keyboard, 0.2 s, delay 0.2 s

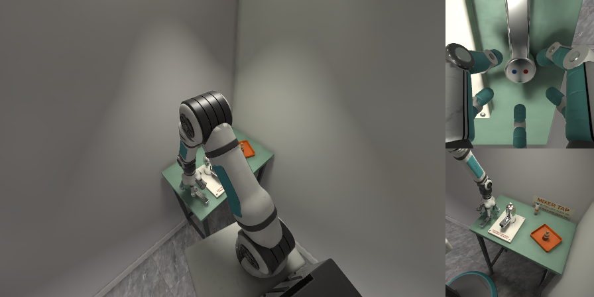R -164 825 463, 0 100 0, -98 0 18, 75, tips 0 -46 147, 43 -14 146, 27 37 147, -27 37 147, -43 -14 147. Base. Head -26 47. Camera 887, 0 74 68, 100 0 0

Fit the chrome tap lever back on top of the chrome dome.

> a1 f14 w1 x1
